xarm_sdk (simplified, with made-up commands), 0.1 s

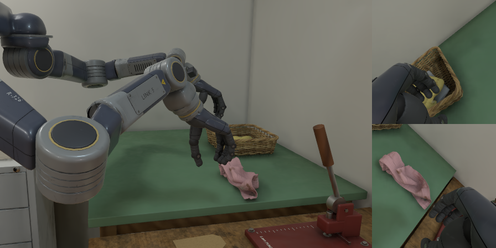R 561 18 127, 3 8 -100, 90 42 6, 36, tips 15 22 124, 21 72 125, 4 73 125, -13 73 122, -28 75 109. L 612 433 145, 7 1 -100, -98 -20 -7, 36, tips 15 -21 124, 21 -73 126, 4 -72 125, -13 -73 121, -28 -75 109. Base. Camera 472 -776 385, 4 98 -21, 100 -4 2
right.set_servo_cartesian([561.1, 18.3, 126.6, 176.5, -3.3, 115.2])
right.set_gripper_position(316)
right.move_thumb(15.0, 21.7, 124.3)
right.move_index(20.7, 72.1, 125.3)
right.move_middle(3.9, 72.7, 125.4)
right.move_ring(-12.6, 72.5, 121.8)
right.move_little(-27.6, 74.7, 109.3)
left.set_servo_cartesian([612.3, 432.5, 145.4, -176.2, -0.4, -78.5])
left.set_gripper_position(323)
left.move_thumb(15.0, -21.2, 124.2)
left.move_index(21.4, -72.8, 125.9)
left.move_middle(3.9, -72.5, 125.5)
left.move_ring(-12.8, -73.0, 121.4)
left.move_little(-27.7, -75.0, 109.3)
base.move(0.0, 0.0, 0.0)

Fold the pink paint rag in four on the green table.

right.set_servo_cartesian([583.9, 34.4, 121.9, 176.5, -3.3, 115.7])
right.move_thumb(14.8, 21.6, 124.3)
right.move_index(20.7, 72.0, 125.3)
right.move_middle(3.9, 72.6, 125.4)
right.move_little(-27.6, 74.6, 109.3)
left.set_servo_cartesian([601.0, 383.5, 141.3, -177.0, -1.8, -85.0])
left.set_gripper_position(325)
left.move_thumb(14.2, -20.6, 124.3)
left.move_index(21.2, -72.7, 126.1)
left.move_ring(-13.0, -73.2, 121.4)
left.move_little(-28.2, -74.5, 109.4)
